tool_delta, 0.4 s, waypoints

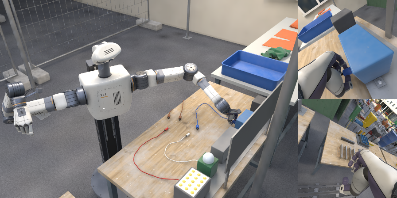R -599 869 979, 0 100 0, 42 0 -91, 20, tips 17 22 106, 17 71 108, 6 44 75, -10 40 66, -22 39 59. L 527 1186 1380, 14 98 -11, -67 1 -75, 5, tips 16 -32 107, 18 -59 108, 6 -45 63, -10 -43 56, -22 -42 51. Base. Camera 1221, -2 57 82, 100 3 0

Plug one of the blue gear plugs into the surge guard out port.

R500501500t500500500i500500500m500500500r500500500l500500500 L505501501501500500495t504478486i507530477m500500500r500501500l501501500 B500500500
